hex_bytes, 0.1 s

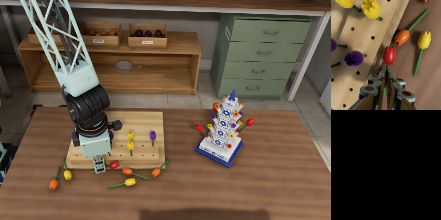R -188 816 610, -4 99 14, 31 14 -94, 4. Base. Camera 870, 3 66 75, 100 -5 0

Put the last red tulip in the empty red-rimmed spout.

84F7B86AC7D28287E1FFF800800800
